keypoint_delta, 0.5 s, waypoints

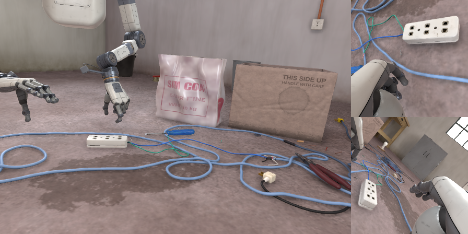R -407 208 749, 58 80 -15, 80 -60 -9, 96, tips 15 -12 123, 21 106 124, 4 106 125, -13 107 122, -28 104 102. L -230 277 934, -18 97 18, -72 -26 64, 39, tips 16 -9 118, 16 -82 116, 6 -43 74, -10 -40 66, -21 -39 60. Camera 329, 2 26 96, 100 -7 0

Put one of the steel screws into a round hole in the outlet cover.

R500500500t500500500r500500500 L522499481519514451491495501t502479487i502517492m500500500r500500500l500500500
